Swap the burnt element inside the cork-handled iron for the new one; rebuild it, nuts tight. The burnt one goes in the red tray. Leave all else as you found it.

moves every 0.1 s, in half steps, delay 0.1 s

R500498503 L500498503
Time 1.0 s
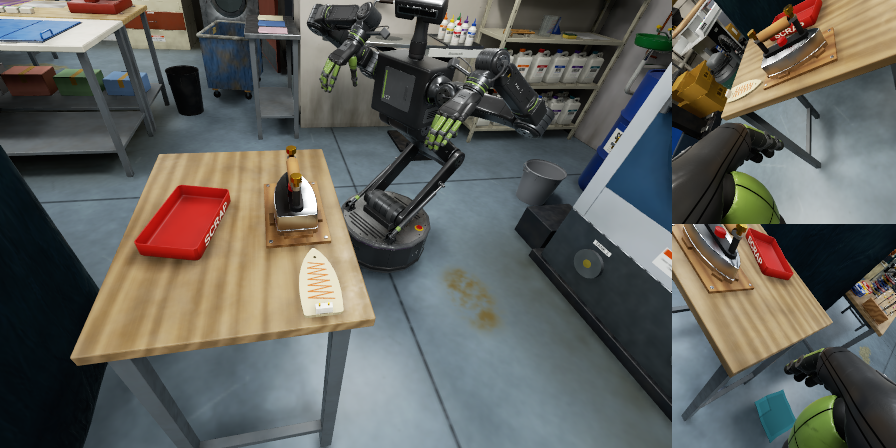C540 R508591539500600500422500437096t515488623i521606624m504606625r487607622l472604602e484557618 L579600466501600500578499563096t515512623i521394624m504394625r487393622l472396602e657594499

R495502514 L511498505500496500500
R485510533 L530498512500492500500
R474518556 L553498520500486500500
R466524573 L570496526500482500500
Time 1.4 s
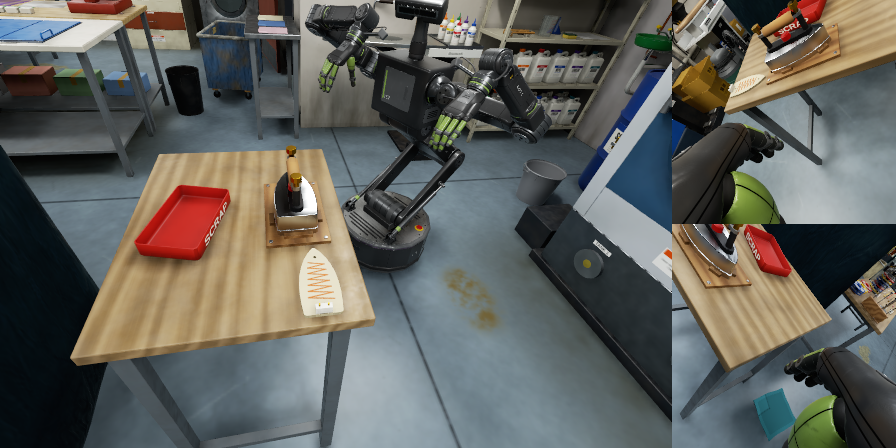C540 R505594545500600500422500437096t515488623i521606624m504606625r487607622l472604602e480559624 L585601468500600500574500567096t515512623i521394624m504394625r487393622l472396602e657603498

R466524573 L570496526500482500500
R474520558 L557498522499484499500e494542503
R480516547500502500500 L547500518499486499500e520518517
R481514543 L544500515501488499500e534502525
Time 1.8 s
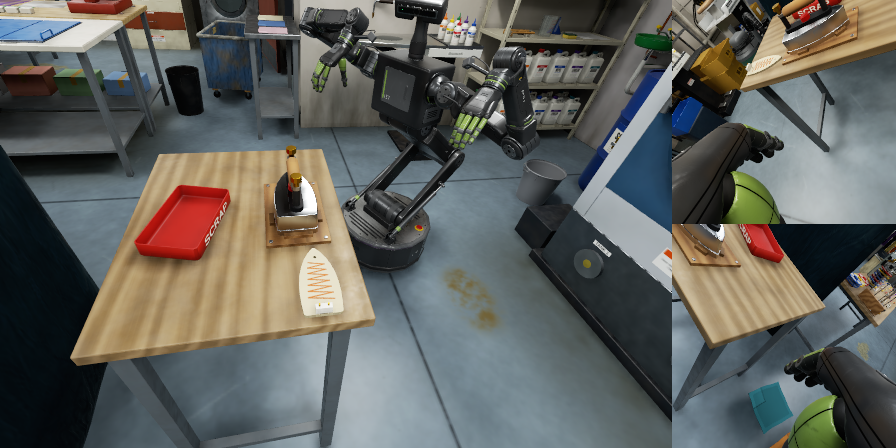C540 R498599558500600500422500437096t515488623i521606624m504606625r487607622l472604602e474563637 L598600473499600499565501576096t515512623i521394624m504394625r487393622l472396602e656614500

R480514544 L544498518501490499500e539496529
R480514544 L541496518499490499500e536496529
R486510531 L527496512499492499500e523496519
R493502513
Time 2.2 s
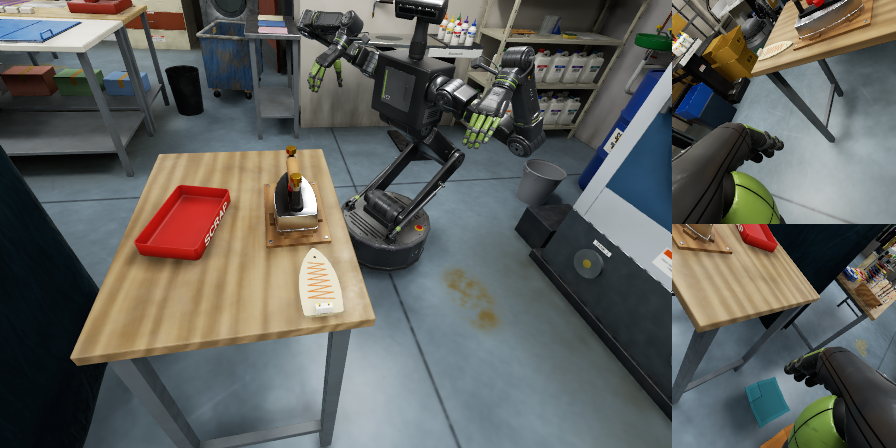C540 R495602567500600500422499438096t515488623i521606624m504606625r487607622l472604602e471566646 L607600476500600499560501580096t515512623i521394624m504394625r487393622l472396602e663614505

hold
R499500499
L499498501
hold
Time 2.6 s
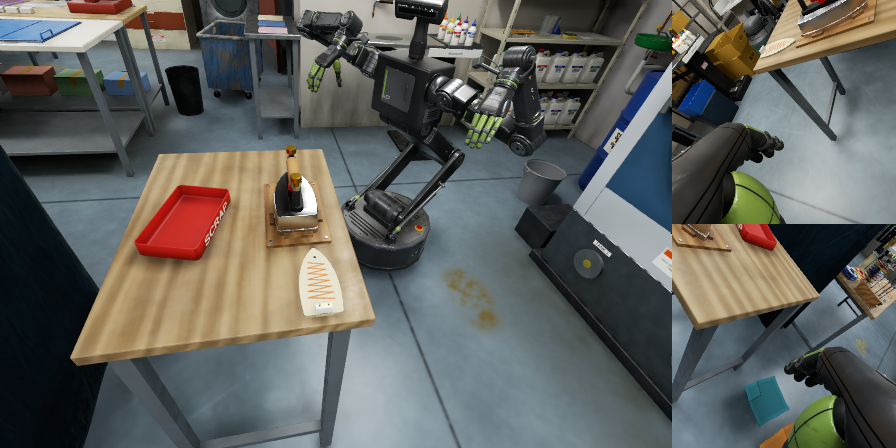C540 R495602567500600500422500438096t515488623i521606624m504606625r487607622l472604602e471566646 L607600476500600500559500580096t515512623i521394624m504394625r487393622l472396602e663613505

R497498503 L499496504
R496498504 L499496504
L497496503
hold
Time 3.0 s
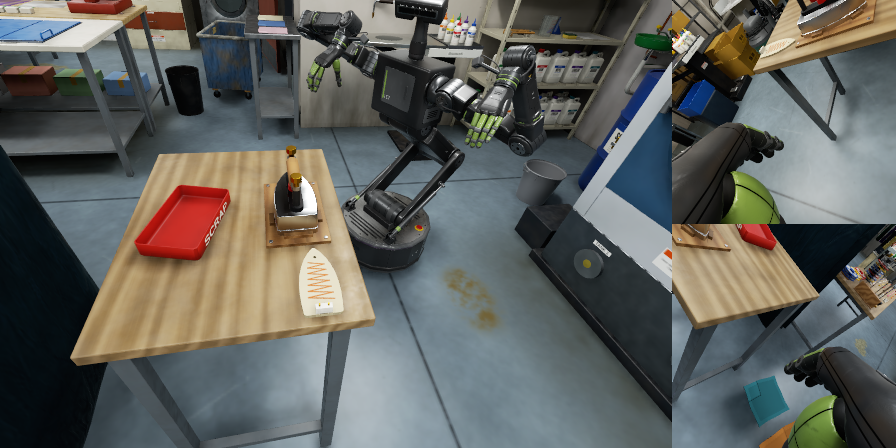C540 R494601567500600500422500438096t515488623i521606624m504606625r487607622l472604602e471567646 L607600476500600500559500580096t515512623i521394624m504394625r487393622l472396602e663613505

hold
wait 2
Ri501500500r500487501l500497502
Ri502500500m501500500r500460494l502476507
Ri502500500m502500500r502440468l506444494
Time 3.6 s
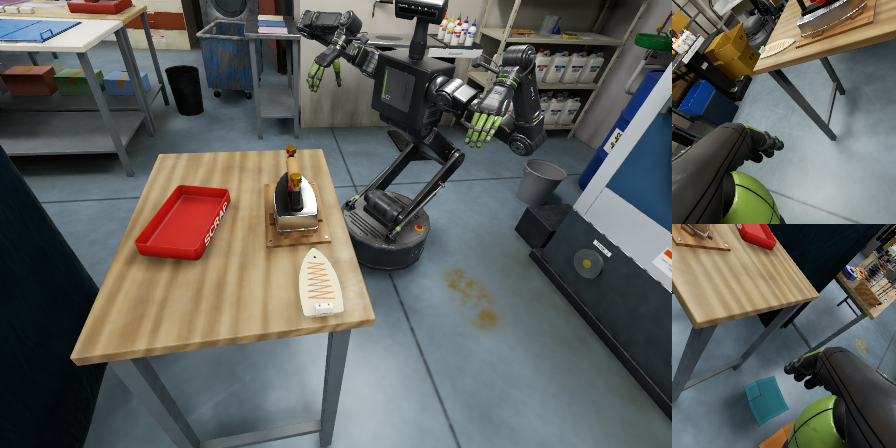C540 R494601567500600500422500438096t515488623i522605624m504606625r487588622l472596606e471566646 L607600476500600500559500580096t515512623i521394624m504394625r487393622l472396602e663613505

Rm502500500r503451451l507440464
Rr502478455l504465454
Rr501496477l501493469
Rl500503489
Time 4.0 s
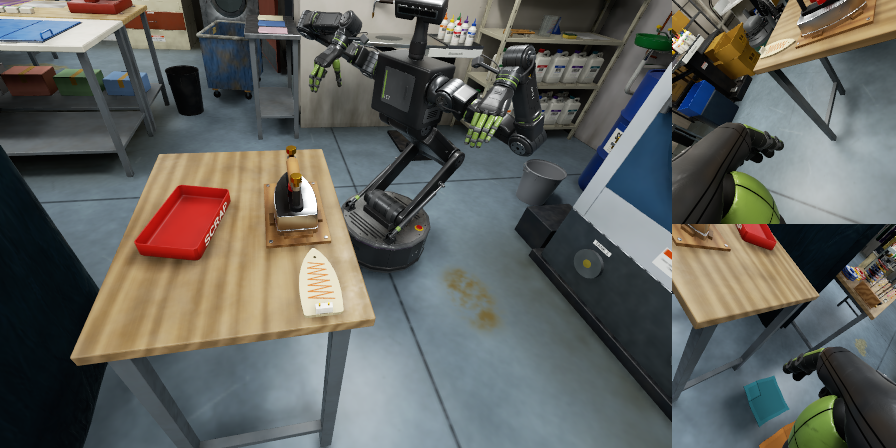C540 R494601567500600500422500438096t515488623i523606624m506606625r490540569l478538565e471566646 L607600476500600500559500580096t515512623i521394624m504394625r487393622l472396602e663613505

Rr500500498l501500497
R499494501r500500498l501500498e500492500 L499492501e501492501
R499480501l500500498e500480500 L499480501e501480501
R499464501l500500498e500466500 L499464501e500466500
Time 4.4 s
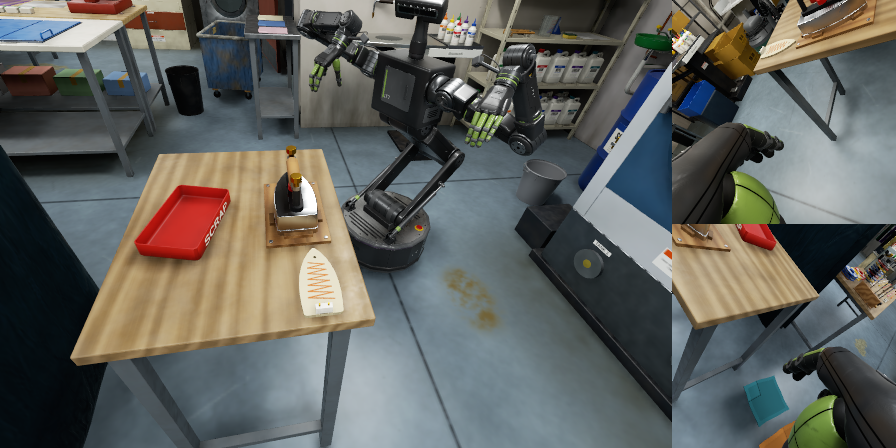C540 R494600567500600500422500438096t515488623i523606624m506606625r490540566l479539561e471564646 L607598476500600500559500580096t515512623i521394624m504394625r487393622l472396602e664611505

R499454501e501456499 L499452501e499456499
R499446501e503452500 L499444501e499448496
R499454501e501458499 L499454501e499456499
R500460503e499462499 L497460503e500462500
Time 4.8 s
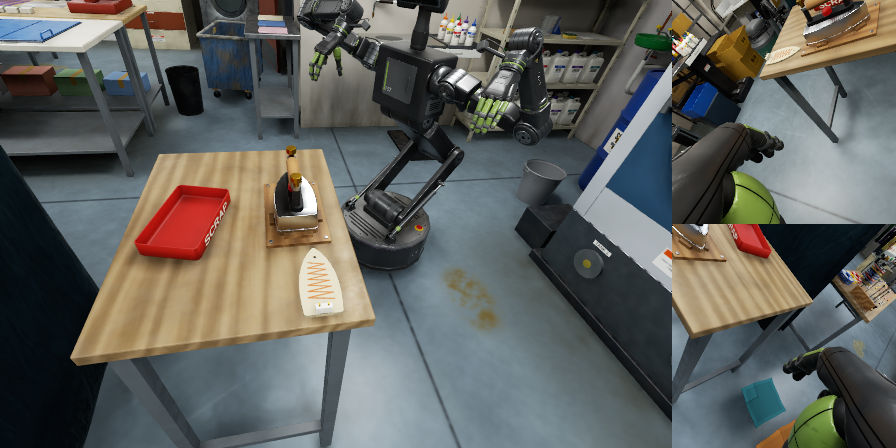C540 R494589567500600500422500438096t515488623i523606624m506606625r490540566l479539560e471555646 L607588476500600500559500580096t515512623i521394624m504394625r487393622l472396602e663601505

R499460501e499460499 L499460501e500462500
R499456501e500456500 L499456501e500458500
R499458501e500458500 L500456503e500458500
R499466501e499462499 L500464503e503466503
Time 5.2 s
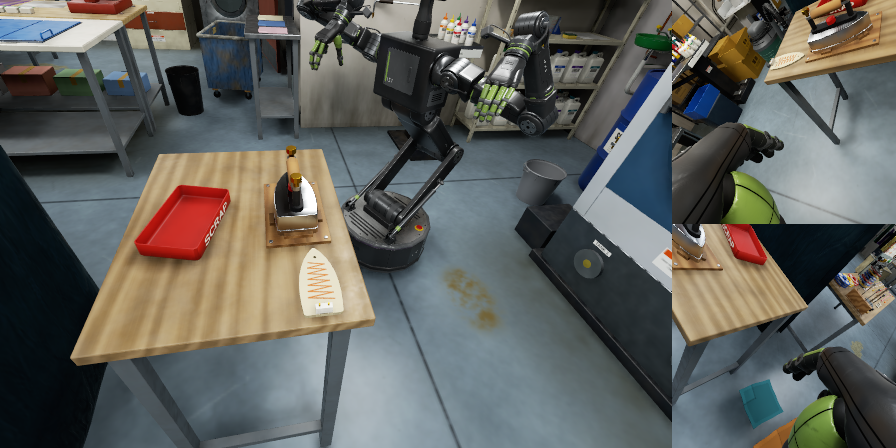C540 R494580567500600500422500438096t515488623i523606624m506606625r490540566l479539560e471546646 L607579476500600500559500580096t515512623i521394624m504394625r487393622l472396602e663592505

R499482501e497474500 L499480501e503480506
hold
hold
R500498503
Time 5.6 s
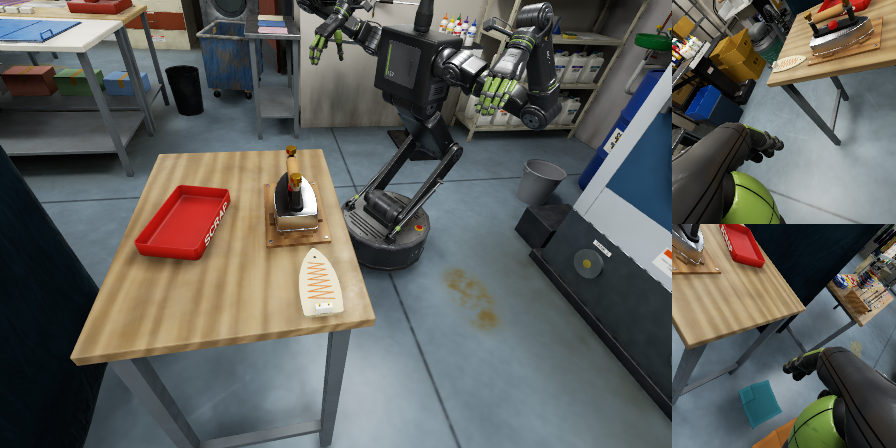C540 R494578567500600500422500438096t515488623i523606624m506606625r490540566l479539560e471543646 L607577476500600500559500580096t515512623i521394624m504394625r487393622l472396602e664590505

hold
hold
B501501499
B502505498
L499498501 B504510496
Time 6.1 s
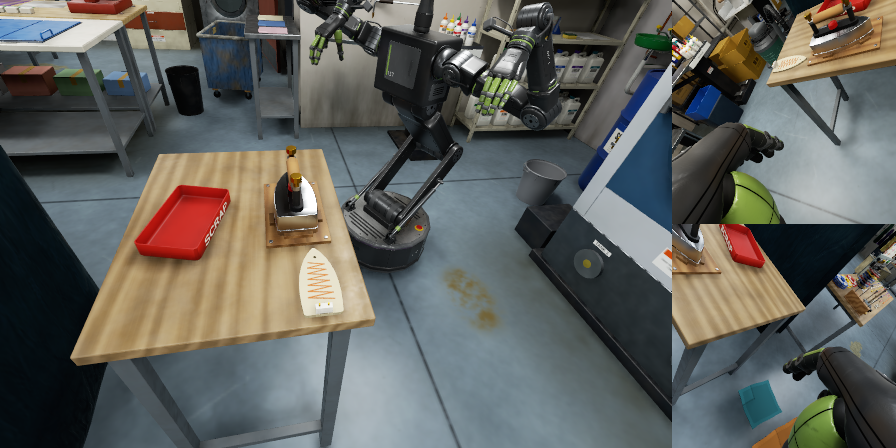C540 R494578567500600500422500438096t515488623i523606624m506606625r490540566l479539560e471543646 L606576476500600499560500580096t515512623i521394624m504394625r487393622l472396602e663589504

B507515494
B510520492
B512525490
B514530488
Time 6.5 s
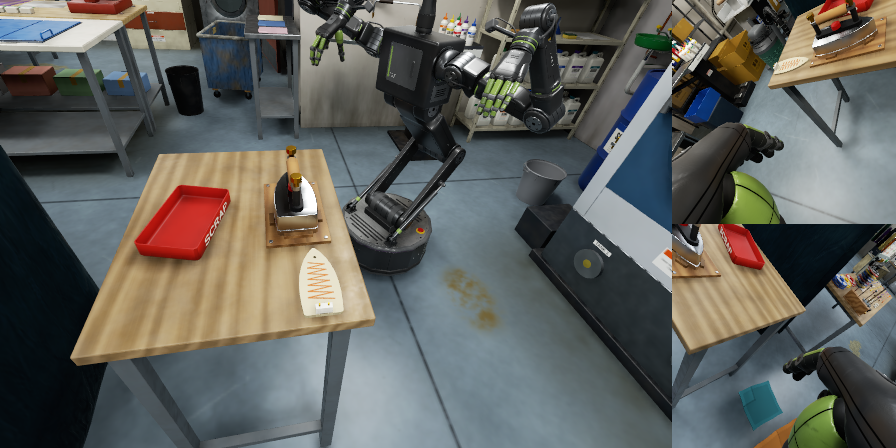C540 R495578561500600500420500439096t515488623i523606624m506606625r490540566l479539560e474543639 L606576468500600499561501579096t515512623i521394624m504394625r487393622l472396602e663590493

B516534487
B519538485
B520541483
B522545482
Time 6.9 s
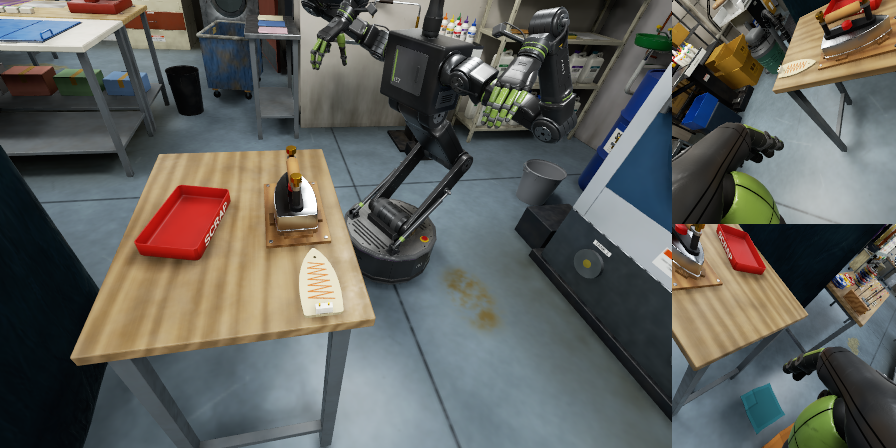C540 R497578548500600500418500443096t515488623i523606624m506606625r490540566l479539560e479543627 L603576450500600499565501576096t515512623i521394624m504394625r487393622l472396602e661590472

B524548481
B526552479
B526554478
B528557477
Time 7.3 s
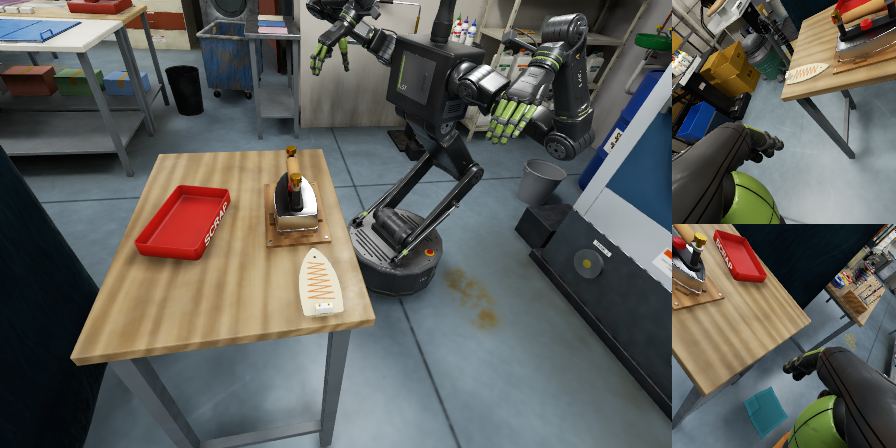C540 R498578530500600500415500448096t515488623i523606624m506606625r490540566l479539560e485543609 L598577426500600499569500572096t515512623i521394624m504394625r487393622l472396602e658590444

B529559476
B530560475
B531562475
B531563475
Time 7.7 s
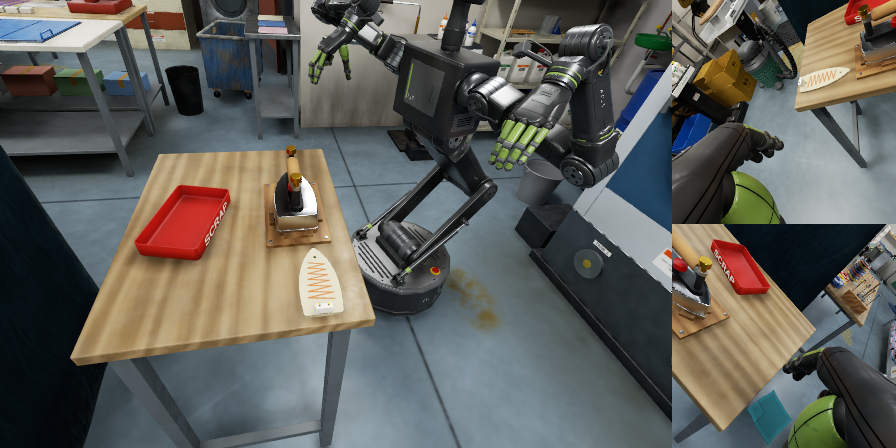C540 R498578508500600500411500454096t515488623i523606624m506606625r490540566l479539560e491543588 L590577397500600500574500567096t515512623i521394624m504394625r487393622l472396602e651589410

B532565474
B532564473
B532564474
B531563475
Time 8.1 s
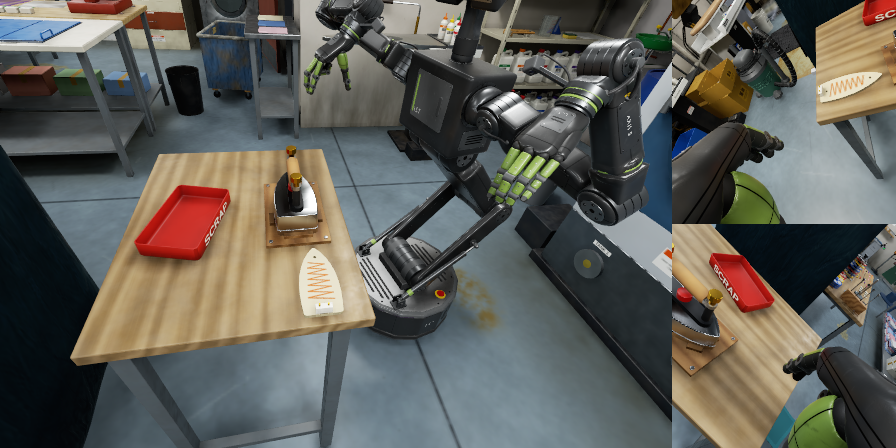C540 R496578485500600500408500462096t515488623i523606624m506606625r490540566l479539560e496543565 L579577366500600500579500561096t515512623i521394624m504394625r487393622l472396602e640589374

B531562475
B530560475
B529559476
B528558477
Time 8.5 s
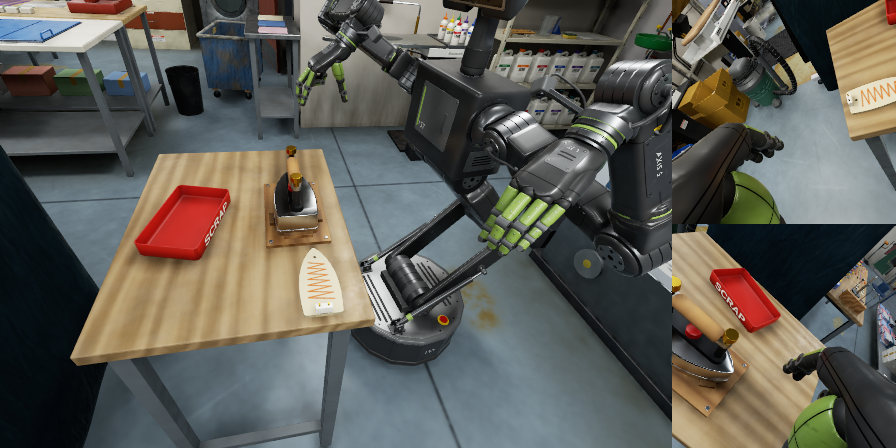C540 R492578462500600500405500469096t515488623i523606624m506606625r490540566l479539560e498543542 L566577338500600500584500555096t515512623i521394624m504394625r487393622l472396602e628589341

B527555478
B526552479
B524549480
B522545481
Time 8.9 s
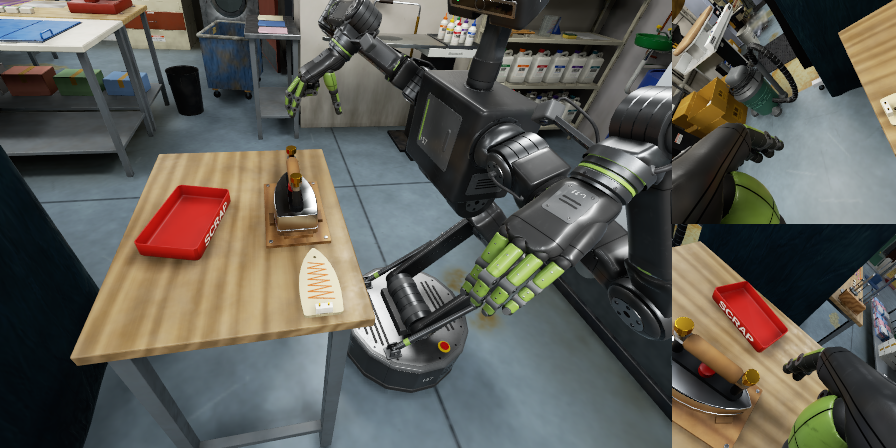C540 R488578443500600500403500475096t515488623i523606624m506606625r490540566l479539560e499543523 L553577314500600500587500549096t515512623i521394624m504394625r487393622l472396602e616589314

L501496504500500500500 B521542483
B519539485
B516534487
B514530488
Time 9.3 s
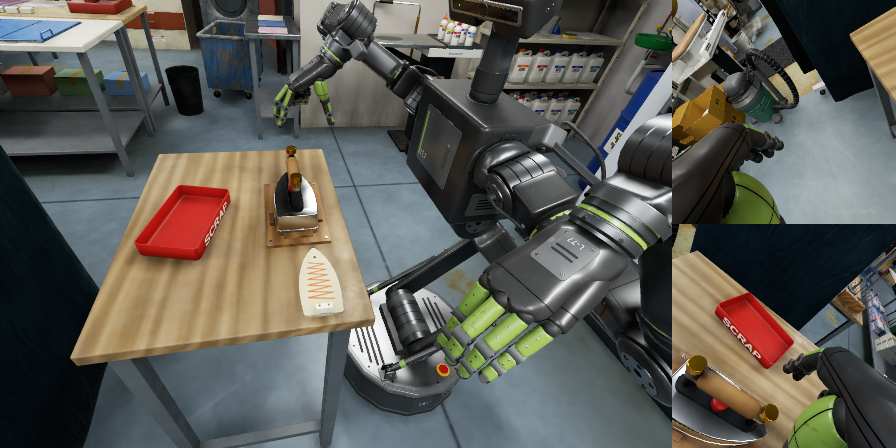C540 R483578428500600500402500480096t515488623i523606624m506606625r490540566l479539560e499543508 L542577296500600500590500545096t515512623i521394624m504394625r487393622l472396602e605589294

B512525489
B510520491
B508516494
B505511496
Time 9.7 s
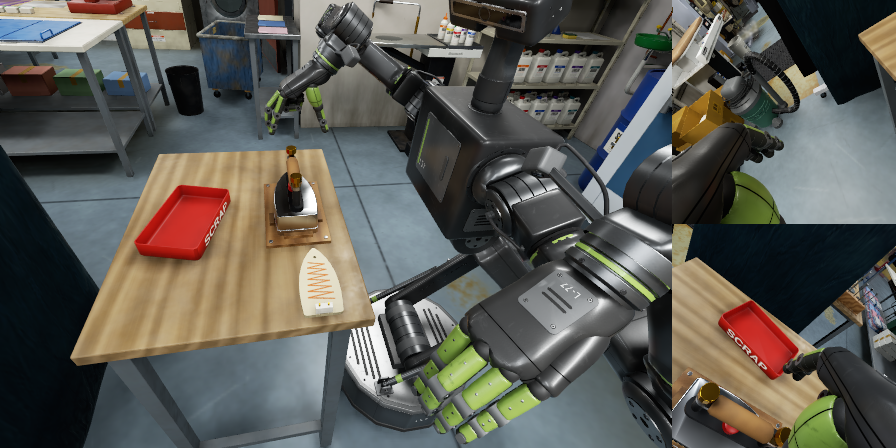C540 R481578420500600500401500483096t515488623i523606624m506606625r490540566l479539560e499543501 L536577286500600500591500542096t515512623i521394624m504394625r487393622l472396602e599589283

B503506498
hold
hold
hold
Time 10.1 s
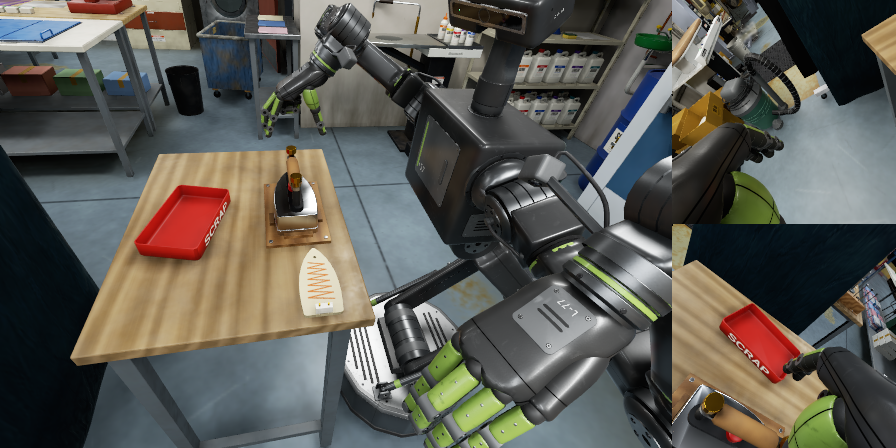C540 R480578418500600500401500483096t515488623i523606624m506606625r490540566l479539560e498543499 L534577284500600500591500541096t515512623i521394624m504394625r487393622l472396602e598589282

hold
hold
hold
hold
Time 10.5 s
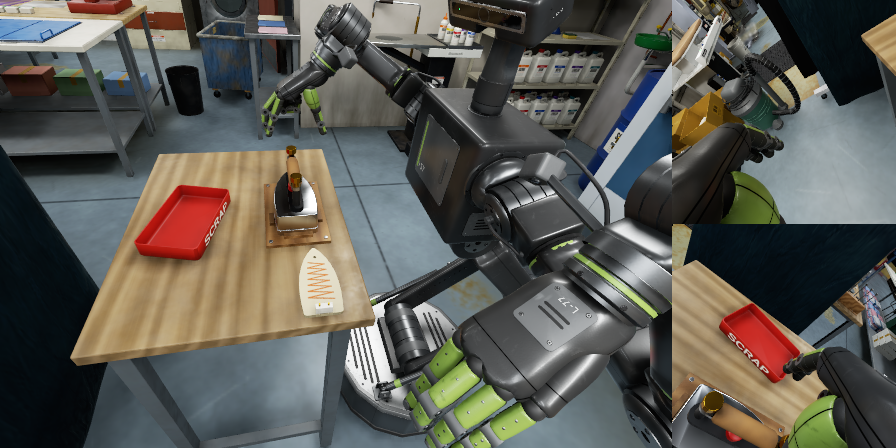C540 R480578418500600500401500483096t515488623i523606624m506606625r490540566l479539560e498543499 L534577284500600500591500541096t515512623i521394624m504394625r487393622l472396602e598589282

hold
hold
B500493507
B501484517
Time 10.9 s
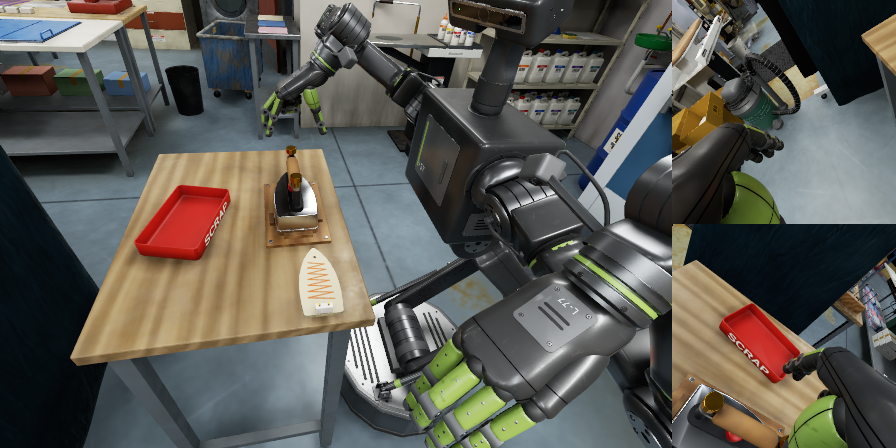C540 R480578418500600500401500483096t515488623i523606624m506606625r490540566l479539560e498543499 L535577284500600500591500542096t515512623i521394624m504394625r487393622l472396602e599589283

B502480521
B501486514
hold
L503504489
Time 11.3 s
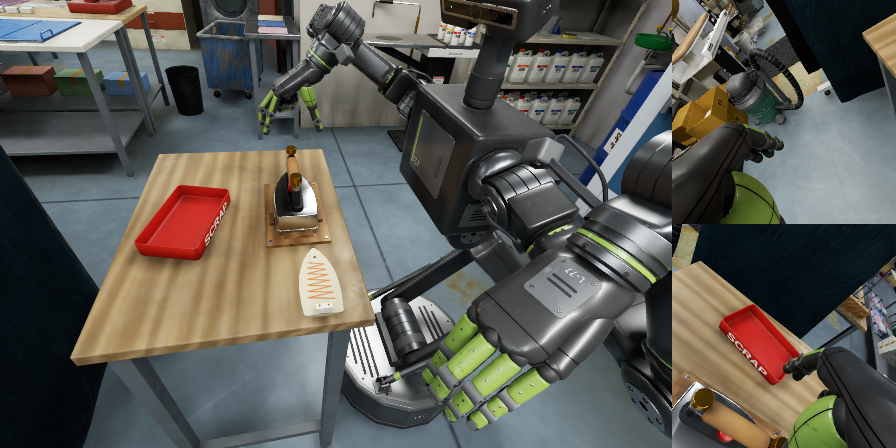C540 R478578422500600499402500479096t515488623i523606624m506606625r490540566l479539560e493543502 L539576291500600499589501546096t515512623i521394624m504394625r487393622l472396602e603589290

hold
hold
hold
hold
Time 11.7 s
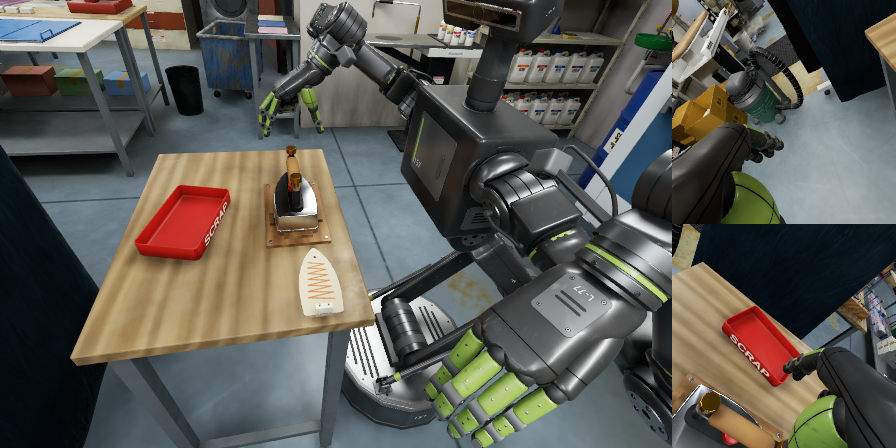C540 R479578419500600500402500479096t515488623i523606624m506606625r490540566l479539560e493543501 L539577288500600500589500546096t515512623i521394624m504394625r487393622l472396602e603589289

hold
hold
hold
R500500503500514500500t500508501i500489501m500492500
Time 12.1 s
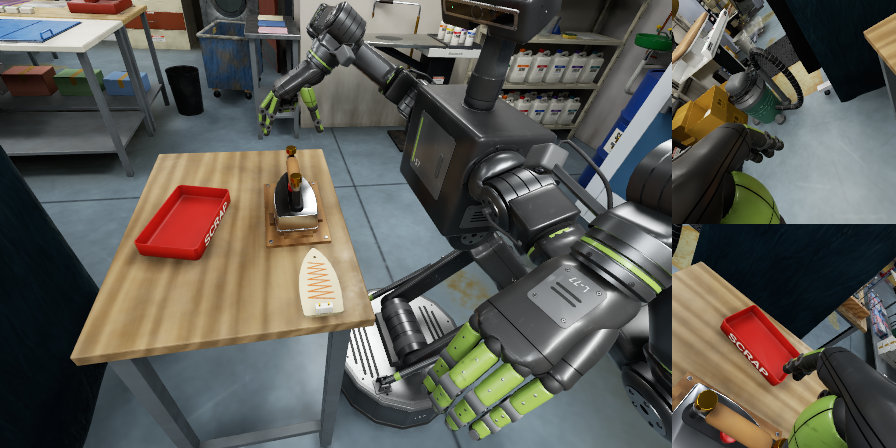C540 R479578420500600500402500479096t515488623i523606624m506606625r490540566l479539560e493543501 L539577288500600500589500546096t515512623i521394624m504394625r487393622l472396602e603589289

R499500507500530500500t500512501i500485501m500488500
R499502510500548500500t500514501i500487500m500488500e515454470
R499504510500566500500t500512500i501489500m500488500e532424458
R499504510500578500500t500512500i501488500m500488500e547410445
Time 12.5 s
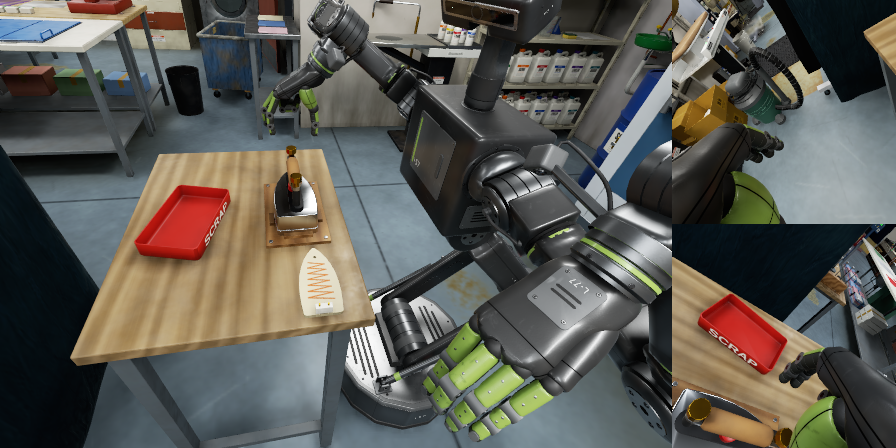C540 R478579421500600500401500514072t515503624i523588625m506592625r490540566l479539560e496533495 L539576289500600500589500546096t515512623i521394624m504394625r487393622l472396602e603589289

R499504510500582500500t500513500i500488500m500488500e555410434
R497504511500584500500t500512500i500489500m500488500e554422430
R496502513500586500500t500510500i500495500m500489500e541444429
R496504513500586500500t500502500i500496500m500495500e522472435 L499498504
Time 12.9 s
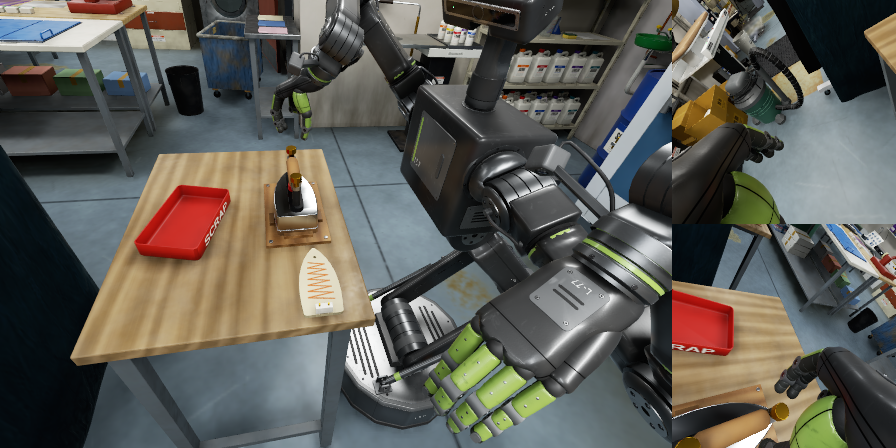C540 R478580423500600500428500569042t515518624i524574625m506576625r490540566l479539560e507517481 L539577288500600500589500546096t515512623i521394624m504394625r487393622l472396602e603589289

R496506513500584500500t500502500m500497500e503492442
R497506511500584500500t500503499i500497499m500497499e494504452
R499506513500584500500t501518496i499491498m500490497r500501498l500500498e489508459
R499506513500584500500t500506499i500497499m500497499r500501500l500500499e488512469
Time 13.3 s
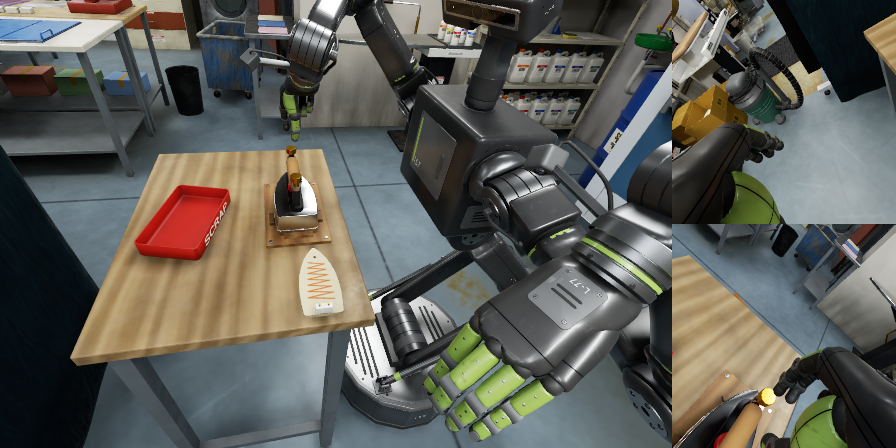C540 R477582425500600500484500599030t515525623i524569624m506570624r490540565l479539559e506517470 L539577289500600500589500546096t515512623i521394624m504394625r487393622l472396602e603589289

R497506511499584499500t500496501i500503501m500503501r500500501e480518481
R497506511499580499500l500500501e480520489
R497504511500572500500
R499502510500554500500
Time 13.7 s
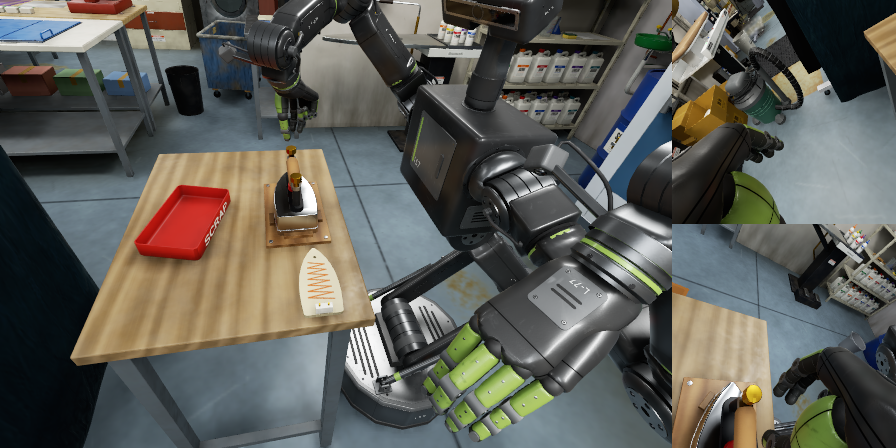C540 R477583427500600500542500591036t515522624i524572625m506572625r490540566l478539560e503521467 L539577289500600500589500546096t515512623i521394624m504394625r487393622l472396602e603589289

R499502507500538500500
R500500506500520500500
hold
hold
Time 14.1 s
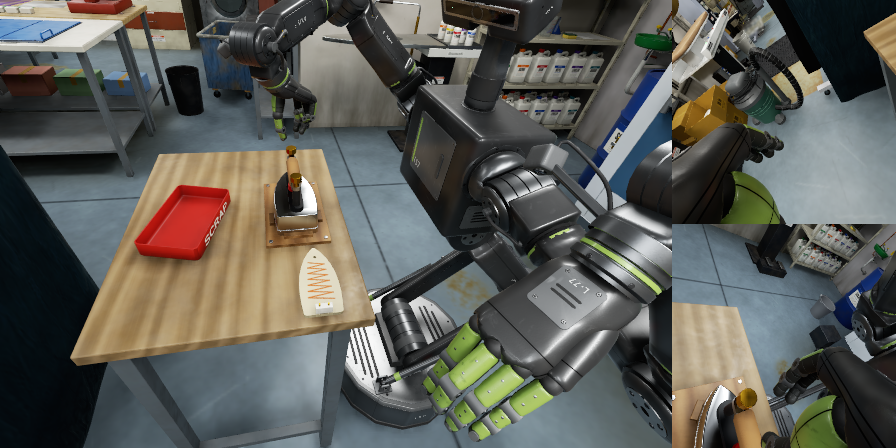C540 R477583428500600500558500582036t515521624i524572625m506572625r490540566l478539560e502521468 L539577289500600500589500546096t515512623i521394624m504394625r487393622l472396602e603589289

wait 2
R501500504500512500500
R500502506500530500500e490510507
R499504507500550500500e475526526
R499504510500566500500e474528536
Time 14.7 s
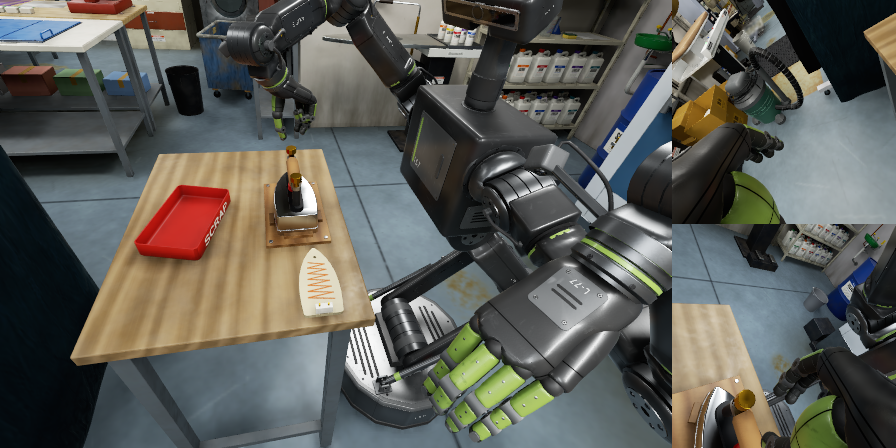C540 R477584428499600500569500572036t515521624i524572625m506572625r490540566l478539560e499524470 L539577288500600500589500546096t515512623i521394624m504394625r487393622l472396602e603589289

R499504513500576500500
R499504513500582500500
R499504513500584500500e495512557
R499506513499584499500e491526578
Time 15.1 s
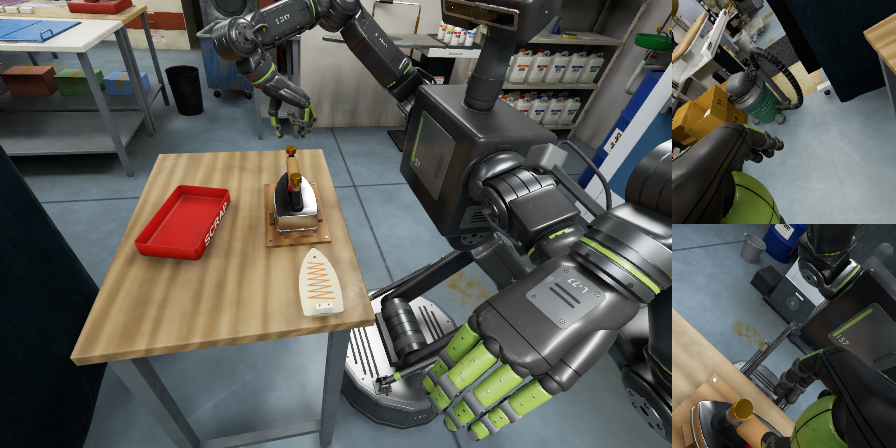C540 R476585430499600501597500522036t515521624i524572625m506572625r490540566l478539560e497527480 L539577289500600500589500546096t515512623i521394624m504394625r487393622l472396602e603589289

R499506513497586500500e494534589
R499506513500586500500e504534590
R502504513500584500500e511532589
R500504511500584500500e524520584
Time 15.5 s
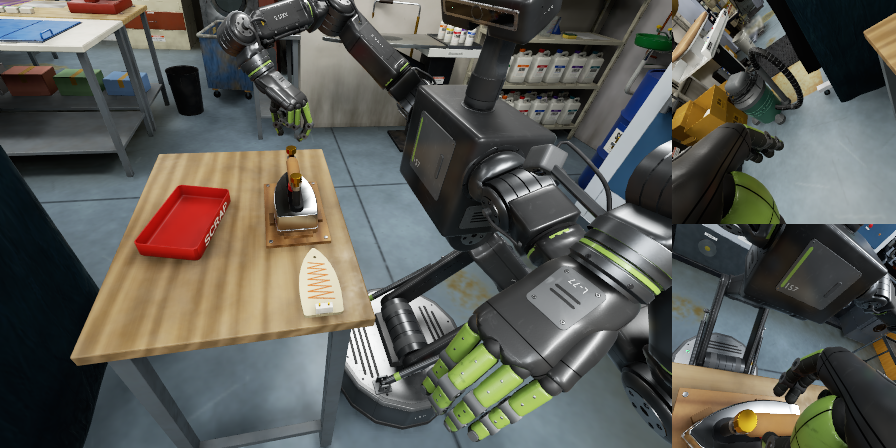C540 R476586433499600501591501460036t515521624i524572625m506572625r490540566l478539560e497534500 L539577289500600500589500546096t515512623i521394624m504394625r487393622l472396602e603589289

R500504511500586500500e534516580
R500504511499584499500e540514577
R500504511499580499500e538518570
R499502510499572499500e536518560
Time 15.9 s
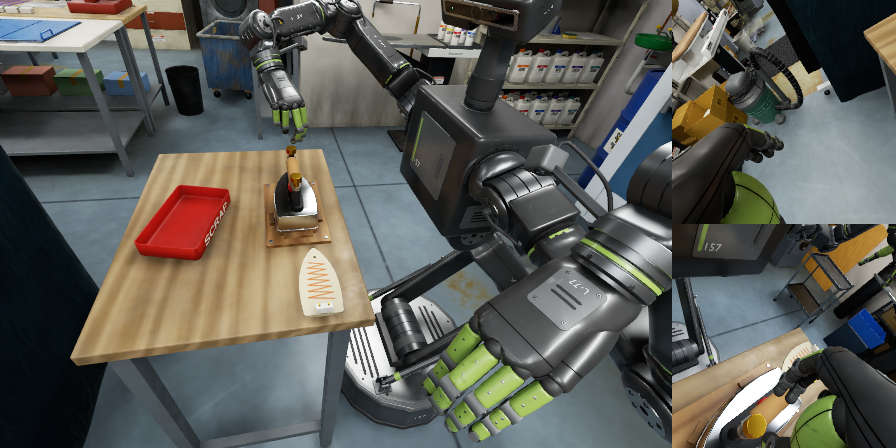C540 R475588435500600501550501413036t515521624i524572625m506572625r490540566l478539560e505537516 L539576288500600500589500546096t515512623i521394624m504394625r487393622l472396602e603589289

R500502508500556500500e528516543
R500500506500538500500
R500500503499520501500
R500500503
